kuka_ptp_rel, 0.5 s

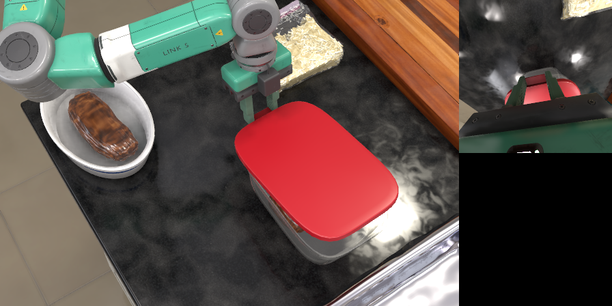R joints 39 72 -82 114 67 -100 69, 468 128 1020, 18 3 -98, -1 100 3, 39. Torso joints 195. Camera 962 -282 1911, -43 30 -85, 54 84 2

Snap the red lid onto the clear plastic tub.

PTP_REL {A1 -0.86, A2 -1.61, A3 0.87, A4 -5.19, A5 4.36, A6 -0.35, A7 -3.18}
GRIP(29.0)
